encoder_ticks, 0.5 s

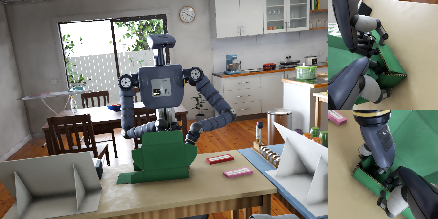R joints 9 6 -51 109 -15 -81 42, 417 27 41, 3 1 -100, 99 16 3, 0, tips 18 37 105, 19 52 106, 7 45 63, -10 42 56, -22 42 51. L joints 24 36 -49 103 51 -57 -48, 470 107 26, 31 10 -95, -9 99 7, 30, tips 16 -24 124, 23 -69 125, 7 -68 125, -10 -43 57, -22 -41 53. Torso joints 751. Base. Camera 1850 113 659, -98 -6 -21, -4 99 -9
2149,2118,1472,3288,1880,1128,2529,0,18,37,105,19,52,106,7,45,63,-10,42,56,-22,42,51,2320,2462,1496,3225,2630,1405,1506,30,16,-24,124,23,-69,125,7,-68,125,-10,-43,57,-22,-41,53,751,0,0,2048

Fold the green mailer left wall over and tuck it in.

2148,2121,1472,3279,1885,1132,2527,0,19,53,95,22,37,97,7,45,64,-10,43,56,-22,41,51,2316,2462,1497,3216,2634,1412,1503,0,19,-56,113,22,-55,121,6,-55,120,-10,-42,60,-21,-40,54,750,0,0,2048
